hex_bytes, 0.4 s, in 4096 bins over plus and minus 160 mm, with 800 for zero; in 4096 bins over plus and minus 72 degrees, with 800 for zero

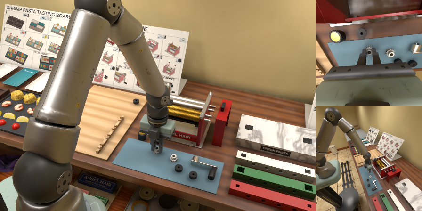R 9 752 785, 0 100 0, 94 0 -35, 16. Base. Camera 777, 1 59 81, 100 -2 0

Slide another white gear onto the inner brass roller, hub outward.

7F47A36C47C1800801FF2800800800
